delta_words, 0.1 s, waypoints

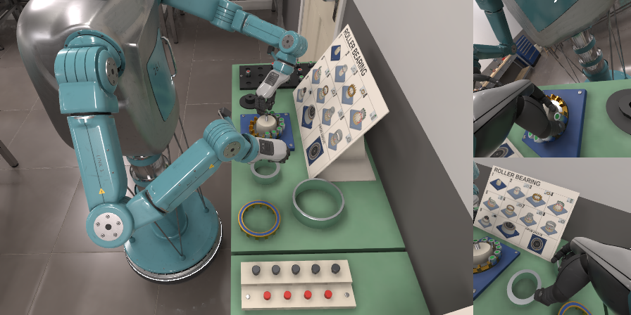R 59 662 584, 0 91 42, 100 0 1, 42, tips 15 7 124, 15 86 125, 7 44 74. L 68 727 856, 0 100 0, 67 0 74, 12, tips 15 -26 124, 15 -66 124, 7 -42 71. Base. Camera 1637, -3 75 67, 100 4 0

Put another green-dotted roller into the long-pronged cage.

R left 1 near 1 tipaway 1 close 1t500500500i500500500m500499498 L right 13 up 14 away 37 ccw 7 open 10t499503500i498488501m500499501 B500500500
